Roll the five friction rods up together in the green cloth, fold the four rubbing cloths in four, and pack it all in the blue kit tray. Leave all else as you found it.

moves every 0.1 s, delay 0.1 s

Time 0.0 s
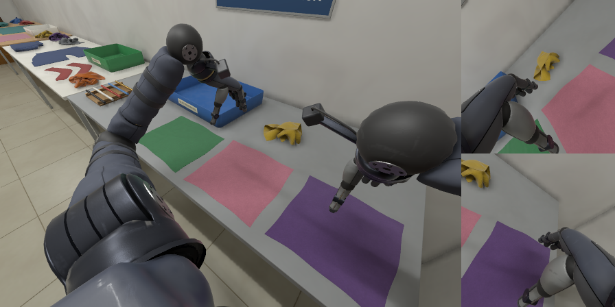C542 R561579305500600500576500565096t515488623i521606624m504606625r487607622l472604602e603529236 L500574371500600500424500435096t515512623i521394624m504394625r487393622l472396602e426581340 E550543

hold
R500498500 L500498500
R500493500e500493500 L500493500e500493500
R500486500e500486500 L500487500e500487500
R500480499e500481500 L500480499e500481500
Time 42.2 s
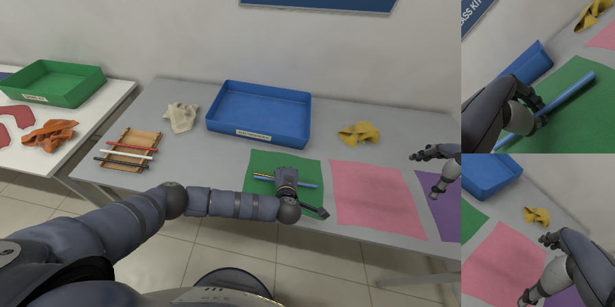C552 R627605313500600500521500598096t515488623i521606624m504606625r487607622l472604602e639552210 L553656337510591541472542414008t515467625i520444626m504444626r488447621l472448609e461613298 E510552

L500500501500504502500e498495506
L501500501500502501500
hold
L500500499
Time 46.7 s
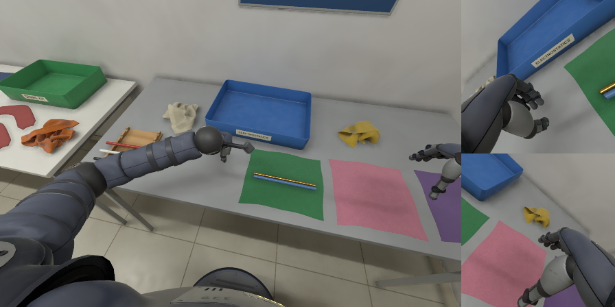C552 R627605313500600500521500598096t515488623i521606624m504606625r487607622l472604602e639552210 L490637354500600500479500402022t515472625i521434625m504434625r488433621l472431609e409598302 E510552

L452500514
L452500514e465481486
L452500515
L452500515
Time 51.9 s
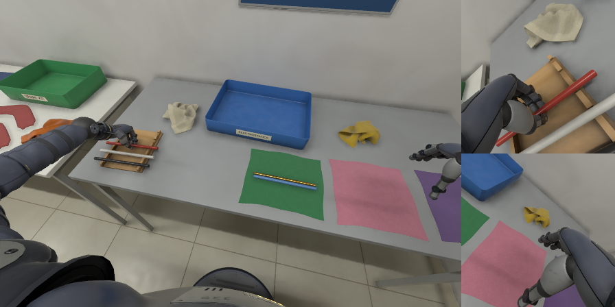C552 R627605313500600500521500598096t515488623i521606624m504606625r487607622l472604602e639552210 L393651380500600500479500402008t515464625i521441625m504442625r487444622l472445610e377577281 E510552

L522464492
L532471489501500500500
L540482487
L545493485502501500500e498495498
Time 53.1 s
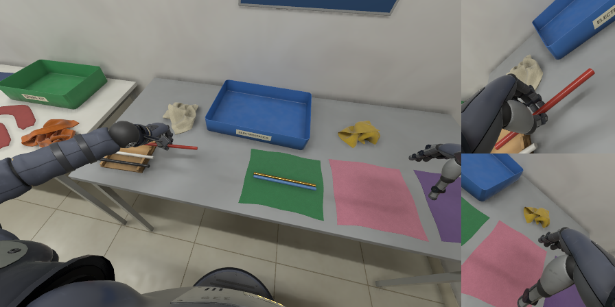C552 R627605313500600500521500598096t515488623i521606624m504606625r487607622l472604602e639552210 L444638364503599512477513403008t515464625i521441626m504442625r487444621l472445610e379582281 E510552

L547501484504500499500
L547501484504501499500e520523512
L547501485503501499500
L546500486503501499500
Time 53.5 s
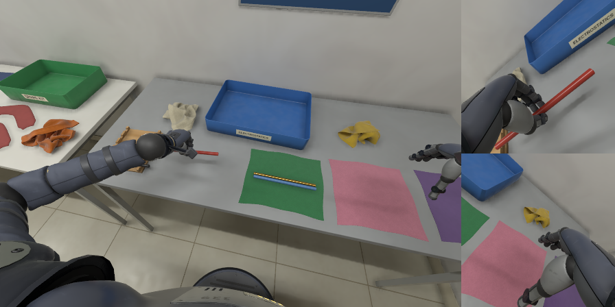C552 R627605313500600500521500598096t515488623i521606624m504606625r487607622l472604602e639552210 L465638357504598518477518404008t515464625i521441626m504442625r487444621l472445610e388592286 E510552

L546501485504501499500
L546501485504501499500
L547501485504500499500e536525510
L547501485504500499500e538522510
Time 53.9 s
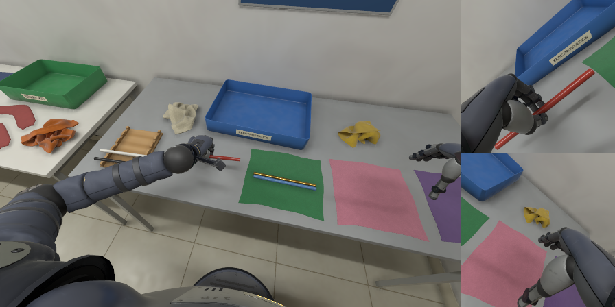C552 R627605313500600500521500598096t515488623i521606624m504606625r487607622l472604602e639552210 L485638351506597523476524406008t515464625i521441626m504442625r487444621l472445610e402604290 E510552

L547502486503501499500e539521508
L546502486503501499500t499483494i500511496e540520506
L546502486504501499500e541518505
L547501487504501499500e543516503
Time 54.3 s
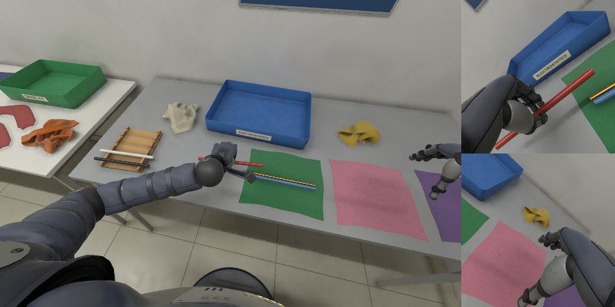C552 R627605313500600500521500598096t515488623i521606624m504606625r487607622l472604602e639552210 L506639345508596528476529407008t515464625i521441626m504442625r487444621l472445610e419613293 E510552

L547501487504500499500e544513501
L547502487504500499500e544511500
L547503487504501499500e543509499
L546506488504501499500e542507497
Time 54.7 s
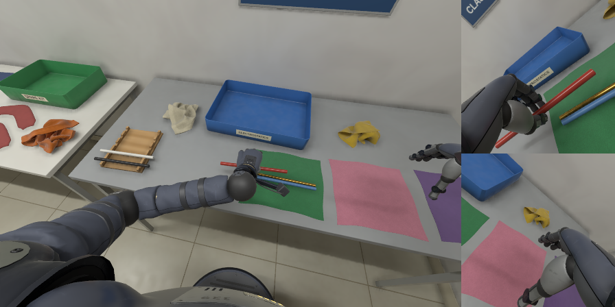C552 R627605313500600500521500598096t515488623i521606624m504606625r487607622l472604602e639552210 L526640340509594534476535410008t515464625i521441626m504442625r487444621l472445610e439618293 E510552

L545509489504501499500e541505495
L543516489504501499500e537505492
L538522490503501499500e533504490
L528520493502501499500
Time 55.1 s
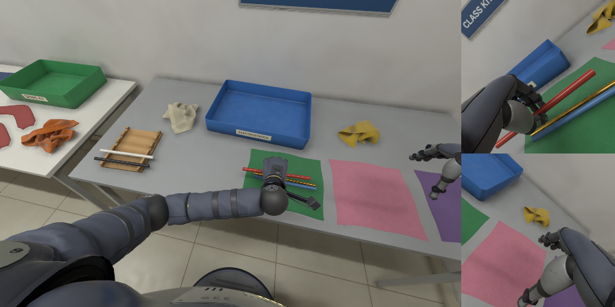C552 R627605313500600500521500598096t515488623i521606624m504606625r487607622l472604602e639552210 L546645336510591539475540412008t515464625i521441626m504442625r487444621l472445610e455620290 E510552

L518513496502501499500
L509506498
hold
hold
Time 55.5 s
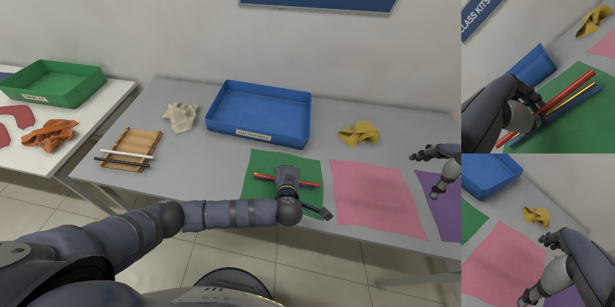C552 R627605313500600500521500598096t515488623i521606624m504606625r487607622l472604602e639552210 L553650334511591541474543413008t515464625i521441626m504442625r487444621l472445610e460620288 E510552

L499500500t498484494r501503499
hold
L499502499
L499505499
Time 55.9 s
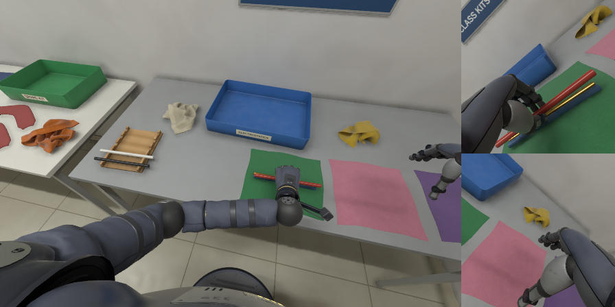C552 R627605313500600500521500598096t515488623i521606624m504606625r487607622l472604602e639552210 L553650334512591541474542413008t515464625i521441625m504442625r488444621l472445610e459620288 E510552

L499508500500501501500
L500509500500501502500
L500509500500501502500
L500508499
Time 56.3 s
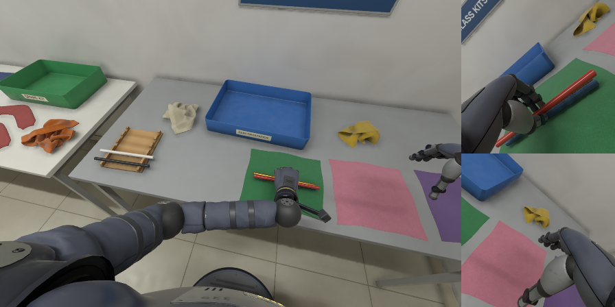C552 R627605313500600500521500598096t515488623i521606624m504606625r487607622l472604602e639552210 L553654334510591541473542413008t515464625i521441625m504442625r488444621l472445610e460621288 E510552

L499507500500501501500
L499504500
L500502500
hold
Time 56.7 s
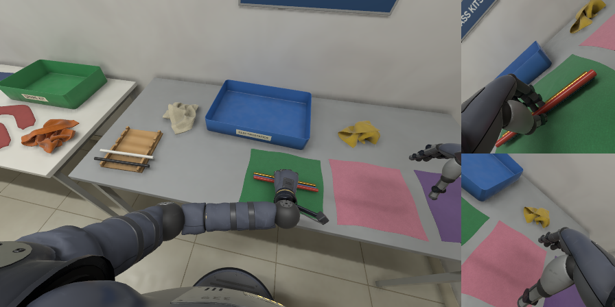C552 R627605313500600500521500598096t515488623i521606624m504606625r487607622l472604602e639552210 L553656334510591541471542414008t515464625i521441625m504442625r488444621l472445610e460621287 E510552

hold
hold
Lt499491497i499505498m500502499r500501499
Lt500499500i500501500m500501500r500501500
Lt500501500i500498500m500498500r500498500l500498500
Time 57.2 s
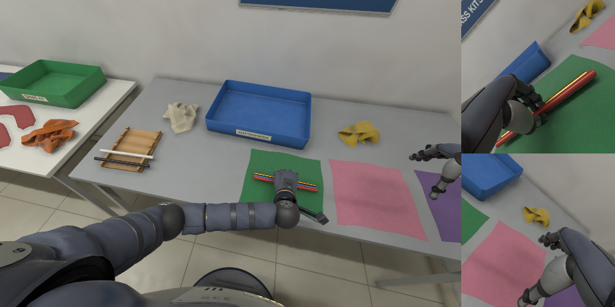C552 R627605313500600500521500598096t515488623i521606624m504606625r487607622l472604602e639552210 L553657334510591541471542414009t515465625i521441625m504442625r488443621l472445610e460621287 E510552

Lt500502500i500497500m500497500r500497500l500497500
Lt500503500i500496500m500496500r500495500l500495500
Lm500497500
Lt500502500i500499500r500497500l500493500
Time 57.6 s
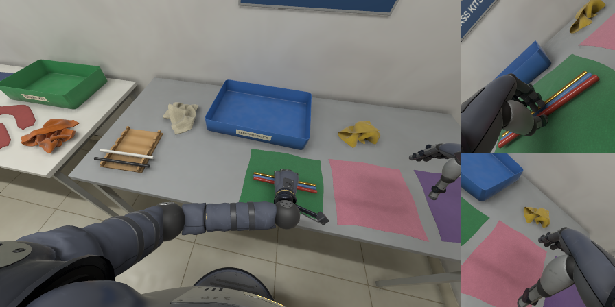C552 R627605313500600500521500598096t515488623i521606624m504606625r487607622l472604602e639552210 L553657334510591541471542414015t515468625i521437626m504438625r488439621l472441609e460621287 E510552

hold
Lr500499500
hold
hold
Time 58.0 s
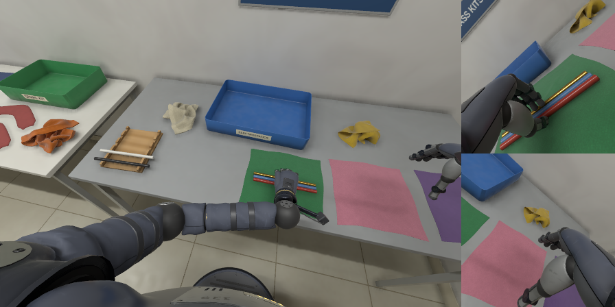C552 R627605313500600500521500598096t515488623i521606624m504606625r487607622l472604602e639552210 L553657334510591541471542414017t515469625i521437626m504437625r488437621l473435609e460621287 E510552

hold
Ll501500500
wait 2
L499487500t500502500i500498500m500498500r500497500l500498500
L499474500499500500500m500497500l500497500e499495509
L496469502494499501500e501492512
L492472504488497503500t500502500i500499500r500498500e503492511
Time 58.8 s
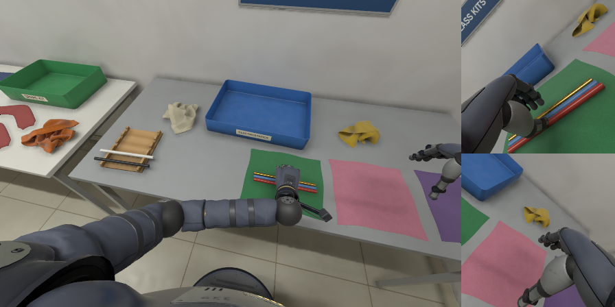C552 R627605313500600500521500598096t515488623i521606624m504606625r487607622l472604602e639552210 L552648334509592537472538412021t515471625i521435626m504434625r488435621l473432609e459619290 E510552

L485475506484496503500e501492510
L478478507483496503500i500499500e496493511
L472483509483496504500
L469488509483496504500
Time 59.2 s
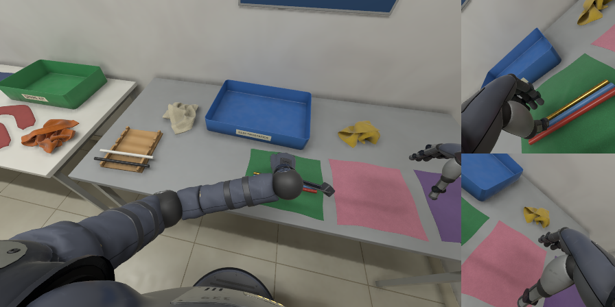C552 R627605313500600500521500598096t515488623i521606624m504606625r487607622l472604602e639552210 L543639336503599514476514404023t514473625i521434626m504434625r488433621l473432609e458616295 E510552

L464493510487497503500
L460498510492498502500
L455500511
L453500511499500500500e457499500
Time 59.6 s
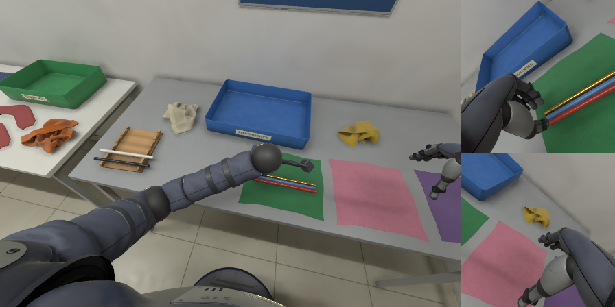C552 R627605313500600500521500598096t515488623i521606624m504606625r487607622l472604602e638552210 L526637340500600500479500402024t514473625i521434626m504434625r488433621l473432609e446616296 E510552

L451500511e454497498
L451500511e455497495
L452500511e456495493
L452500510e457493492
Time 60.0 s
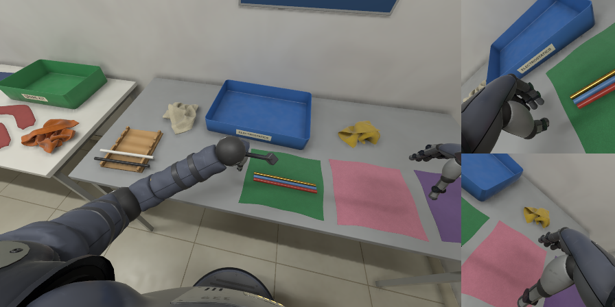C552 R627605313500600500521500598096t515488623i521606624m504606625r487607622l472604602e639552210 L505637345500600500479500402024t514473625i521434626m504434625r488433621l473432609e427615294 E510552

L451500510e457491490
L451500511e458489488
L451500511e459486487
L451500511
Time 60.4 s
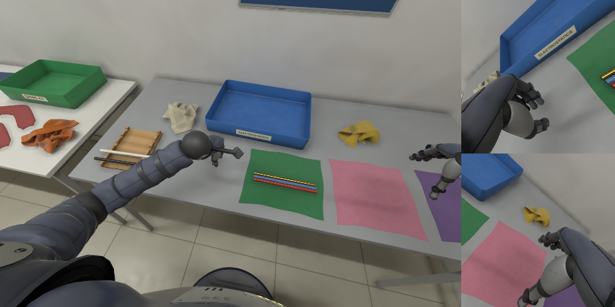C552 R627605313500600500521500598096t515488623i521606624m504606625r487607622l472604602e639552210 L483637349500600500479500402024t514473625i521434626m504434625r488433621l473432609e408610289 E510552

L452500511
L452500510
L452500511
L451500511
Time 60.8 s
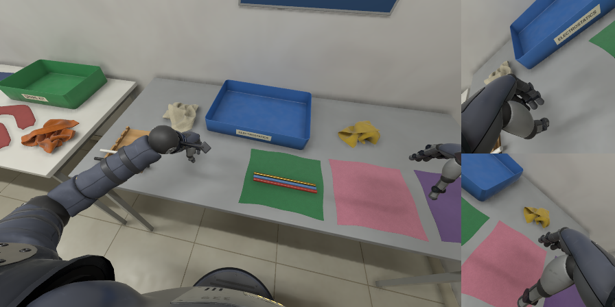C552 R627605313500600500521500598096t515488623i521606624m504606625r487607622l472604602e639552210 L462637354500600500479500402024t514473625i521434626m504434625r488433621l473432609e393602282 E510552

L451500511
L452500511
L452500510
L452500510
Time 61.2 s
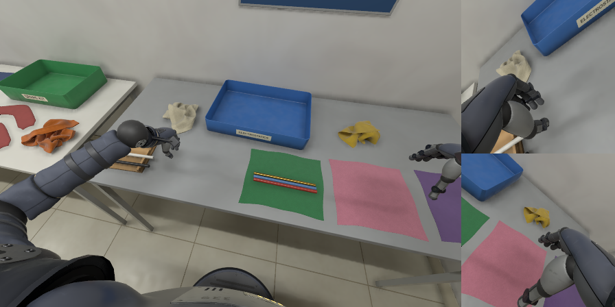C552 R627605313500600500521500598096t515488623i521606624m504606625r487607622l472604602e639552210 L441637358500600500479500402024t514473625i521434626m504434625r488433621l473432609e381592275 E510552

L452500511
L452500511
L452500510
L452500511
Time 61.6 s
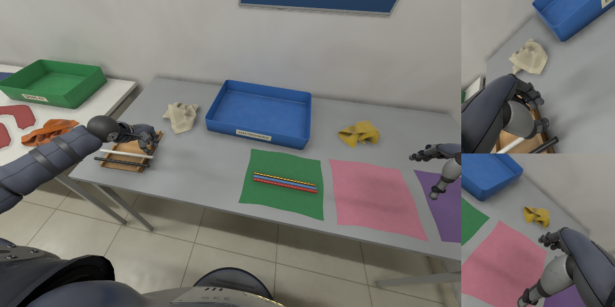C552 R627605313500600500521500598096t515488623i521606624m504606625r487607622l472604602e639552210 L420637363500600500479500402024t514473625i521434626m504434625r488433621l473432609e374581270 E510552

L452502511
L452504510
L455513510
L460522509
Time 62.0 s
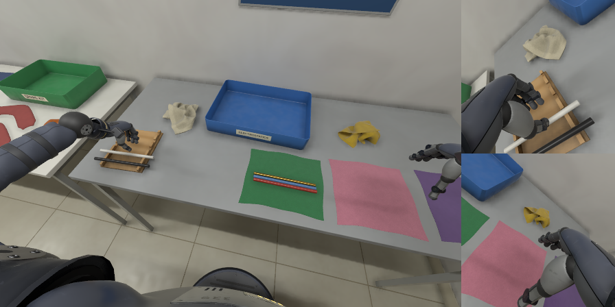C552 R627605313500600500521500598096t515488623i521606624m504606625r487607622l472604602e639552210 L399640367500600500479500402024t514473625i521434626m504434625r488433621l473432609e372577269 E510552

L471522506
L482515504
L492507502
hold
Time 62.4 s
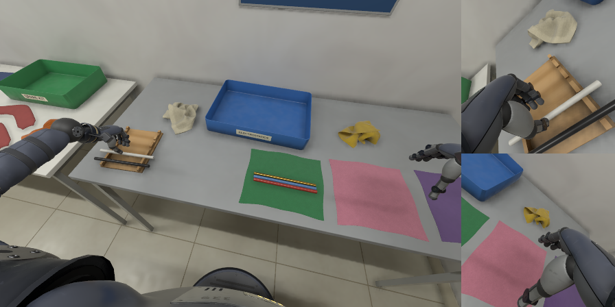C552 R627605313500600500521500598096t515488623i521606624m504606625r487607622l472604602e639552210 L390647369500600500479500402024t514473625i521434626m504434625r488433621l473432609e373580269 E510552

hold
hold
L500505500
L500511500t501499500i500501500r500501500e501501501
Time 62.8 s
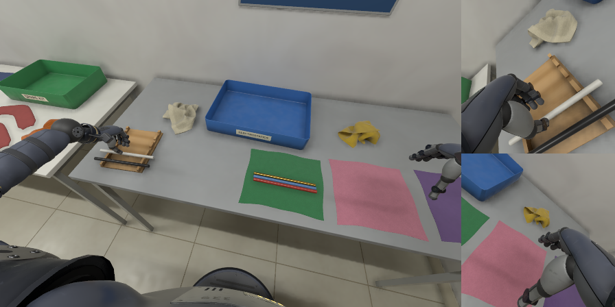C552 R627605313500600500521500598096t515488623i521606624m504606625r487607622l472604602e639552210 L390647369500600500479500402024t514473625i521434626m504434625r488433621l473432609e373580269 E510552

L500516499e503506502
L500517500500499499500e504509502
L501516499
L500510500500500500500
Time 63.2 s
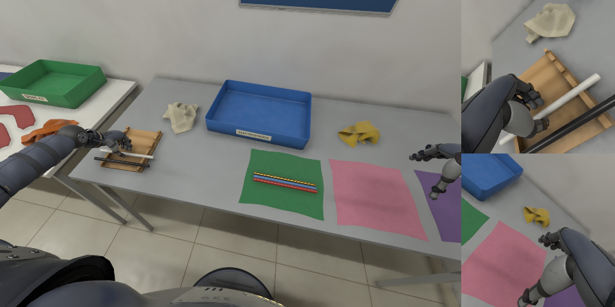C552 R627605313500600500521500598096t515488623i521606624m504606625r487607622l472604602e639552210 L391654369501600500479500402022t515472625i521435626m504434625r488434621l473432609e375583270 E510552

hold
L500501500
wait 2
Lt500494500i500506500m500505500r500504500l500505500
hold
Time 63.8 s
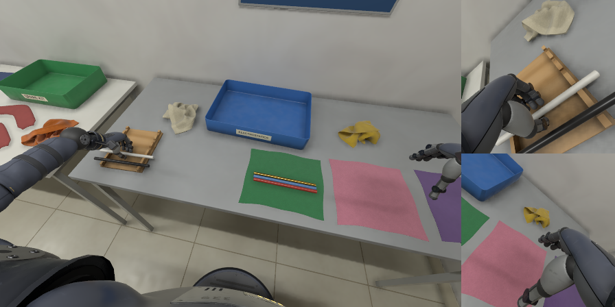C552 R627605313500600500521500598096t515488623i521606624m504606625r487607622l472604602e639552210 L390655369500600500479500402020t515470625i521436626m504435626r488435621l473433610e375584270 E510552

Lt500494500i500506500m500506500r500504500l500506500
Lt500494500i500506500m500506500r500504500l500506500
Lt500499500i500501500m500506500r500504500l500506500
Lt500497499i500503499m500501499r500505500l500507500
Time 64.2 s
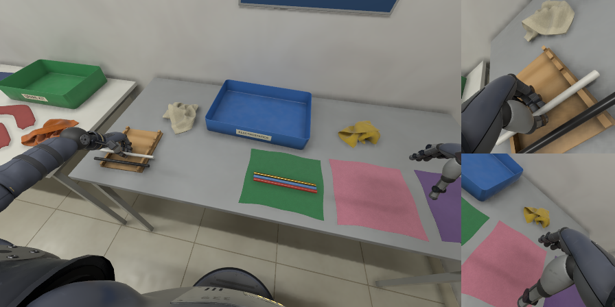C552 R627605313500600500521500598096t515488623i521606624m504606625r487607622l472604602e639552210 L390655369500600500479500402010t515466626i521441626m504442626r488441621l472441610e375584270 E510552

Lt500490497i500506498m500501499r500508500
Lt501483494i500509497m500503498r500506500
Lt502479492i499511496m501505498r500502499
Lr500504498
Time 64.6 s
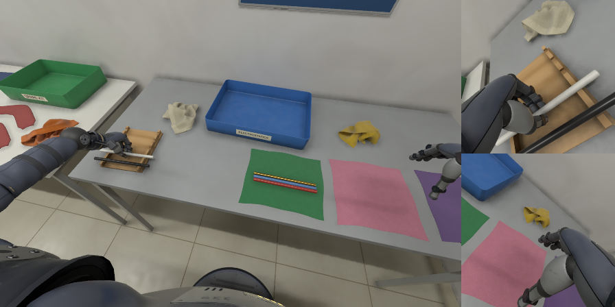C552 R627605313500600500521500598096t515488623i521606624m504606625r487607622l472604602e639552210 L390655369500600500479500402008t515465625i521442626m504442625r487444622l472446610e375584270 E510552

Lt501481493
Lr501504499
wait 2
L500487500
L502474499
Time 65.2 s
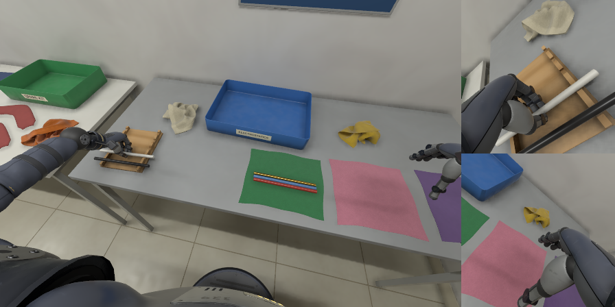C552 R627605313500600500521500598096t515488623i521606624m504606625r487607622l472604602e639552210 L391653369500600500479500402008t515465625i521442626m504442625r488444622l472446610e374583270 E510552

L510465496
L521464492
L532471490
L540482488501500500500
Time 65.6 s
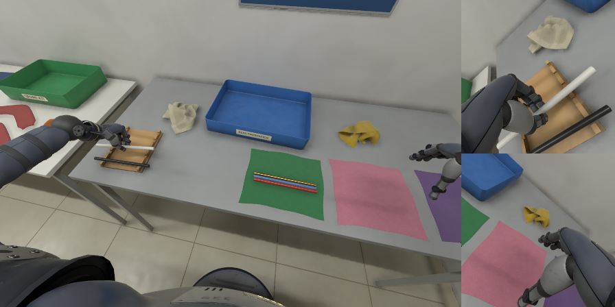C552 R627605313500600500521500598096t515488623i521606624m504606625r487607622l472604602e639552210 L399639366500600500479500402007t516465625i521442626m504443625r488445622l472446610e371574268 E510552

L545492487503500499500
L547497488504501499500
L548500488504501499500
L548501488504501498500r500504498
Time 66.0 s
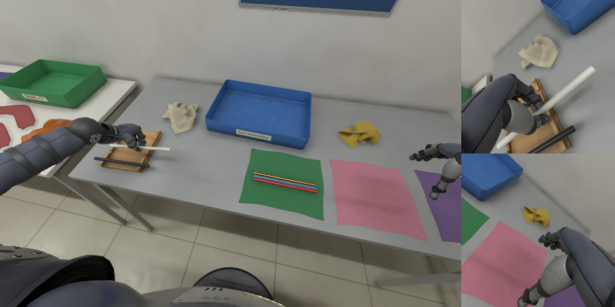C552 R627605313500600500521500598096t515488623i521606624m504606625r487607622l472604602e639552210 L419637361501600506478506403007t516465625i521442626m504443625r488445622l472446610e371577267 E510552

L548500488504500498500
L548500488503500499500
L547500488503501499500
L547500488504501499500
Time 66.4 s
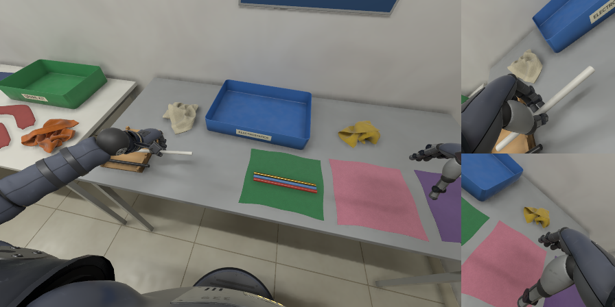C552 R627605313500600500521500598096t515488623i521606624m504606625r487607622l472604602e639552210 L440637356503599511478511403007t516465625i521442626m504443625r487446621l472446610e377589269 E510552

L547501488504501499500
L547501488504501499500
L547500489504501499500
L548501489503500499500
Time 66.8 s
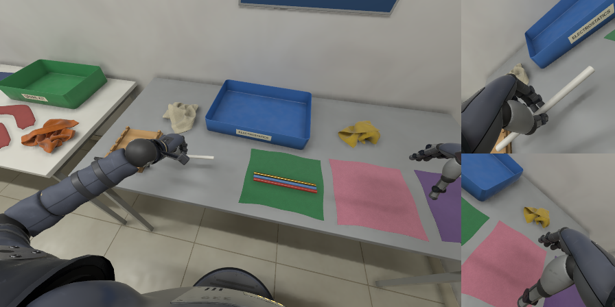C552 R627605313500600500521500598096t515488623i521606624m504606625r487607622l472604602e639552210 L461637352504598517477518404007t516465625i521442626m504443625r487446621l472446610e388603272 E510552

L548501488503500499500
L547501488504501499500t499482494m500503499
L547501489504501499500e535523507
L548501488504501499500e538521507
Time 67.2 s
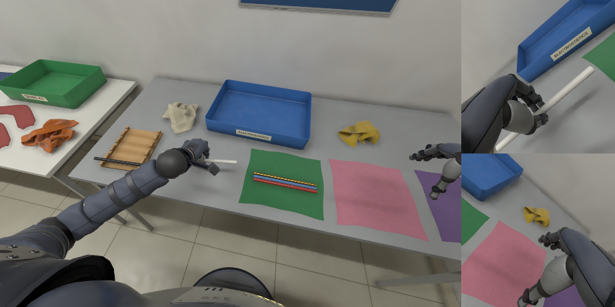C552 R627605313500600500521500598096t515488623i521606624m504606625r487607622l472604602e639552210 L481638347506597522477523405008t516465625i521442626m504443625r487446621l472446610e403615275 E510552

L548501488504501499500e540520505
L547501489504500499500e541518503
L547501489503500499500e541516502
L547502488503501499500e541514501
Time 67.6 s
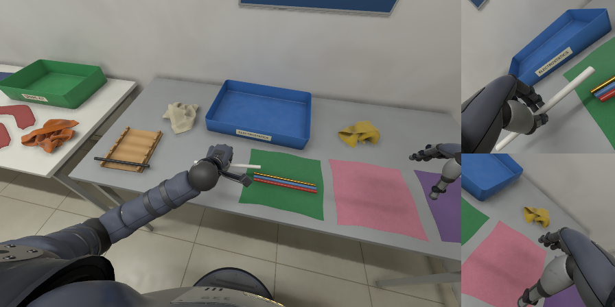C552 R627605313500600500521500598096t515488623i521606624m504606625r487607622l472604602e639552210 L502638342507596528477528407008t516465625i521442626m504443625r487446621l472446610e421623277 E510552

L547502488504501499500e540511500
L547502489504501499500e540508500
L547501489504501499500e540506499
L547502489504501498500e540505498
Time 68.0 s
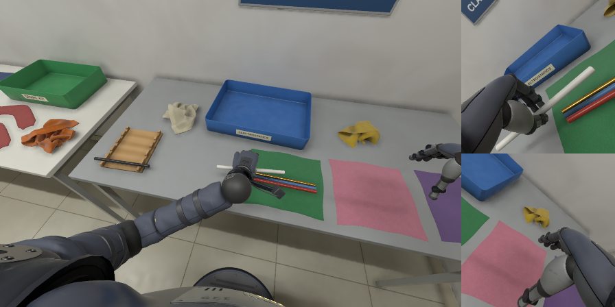C552 R627605313500600500521500598096t515488623i521606624m504606625r487607622l472604602e639552210 L523639338508594533476534409008t516465625i521442626m504443625r487446621l472446610e439627277 E510552

L547505489504501498500e538503497
L546509489504501499500e536501496
L543516489504501499500e533500494
L538522490503501499500e526497499
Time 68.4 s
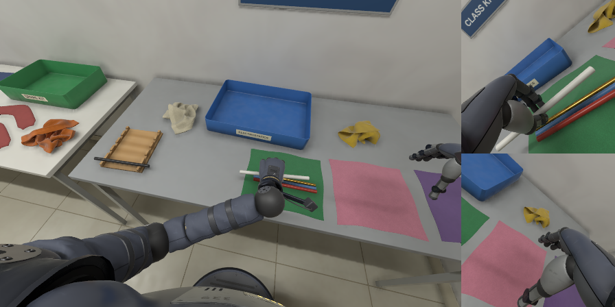C552 R627605313500600500521500598096t515488623i521606624m504606625r487607622l472604602e639552210 L543643334510592538475540412008t516465625i521442626m504443625r487446621l472446610e455628275 E510552

L528520493502501499500e517494508
L518513496502501499500e510493512
L508507498e505496508
L502502499
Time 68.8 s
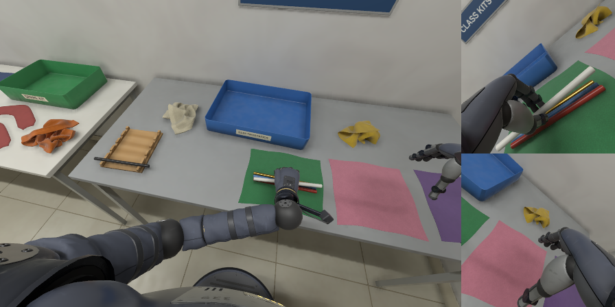C552 R627605313500600500521500598096t515488623i521606624m504606625r487607622l472604602e639552210 L552650332511590541475543413008t516465625i521442626m504443625r487446621l472446610e460626278 E510552

hold
hold
L499502500e499498504
L499505500500501501500t498482493r501504498e497497507
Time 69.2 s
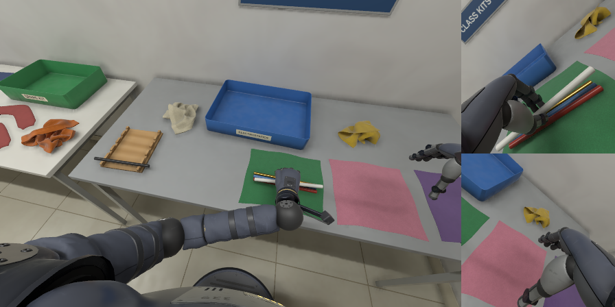C552 R627605313500600500521500598096t515488623i521606624m504606625r487607622l472604602e639552210 L552650332512591541475542413008t516465625i521442626m504443625r487446621l472446610e460625279 E510552

L499508499500502502500e497497508
L500510499500503502500e497497508
L500510499501503502500e497498505
L499509498501503502500
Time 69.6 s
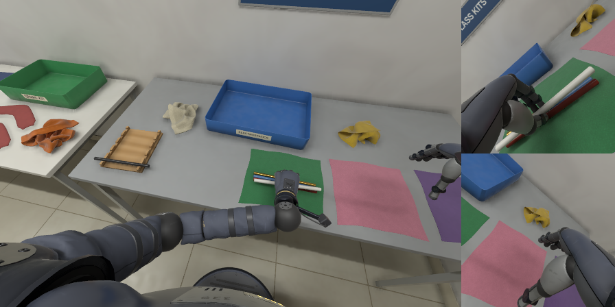C552 R627605313500600500521500598096t515488623i521606624m504606625r487607622l472604602e639552210 L552654331511591541470542414007t516465625i521442626m504443625r488446621l472446610e459624282 E510552

L499507499500502502500
L499505499
L500502499500501501500
hold
